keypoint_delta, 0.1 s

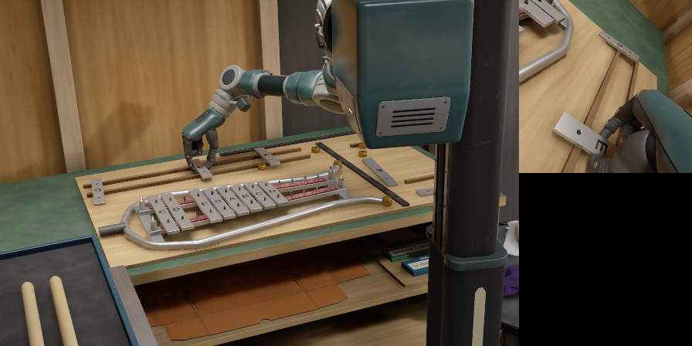R -179 662 1757, -5 100 -1, -94 -5 -33, 9, tips 15 29 124, 15 64 126, 7 43 68, -10 40 60, -21 39 54. Base. Camera 692, -2 37 93, 100 5 0

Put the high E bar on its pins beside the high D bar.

R500488500492499497510500503t502514496i502486496m500500498r500500498l500501498
